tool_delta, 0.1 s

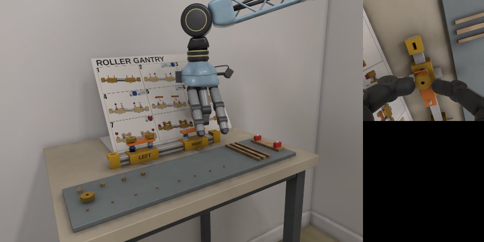R 44 202 737, 0 100 -1, 19 -1 -98, 23, tips 0 -24 158, 30 122 159, 0 22 160, -30 122 159. Camera 272, -1 26 97, 100 5 0

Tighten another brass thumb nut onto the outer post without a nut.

R500499500500500459499t500500500i500502498m500500500r500502498
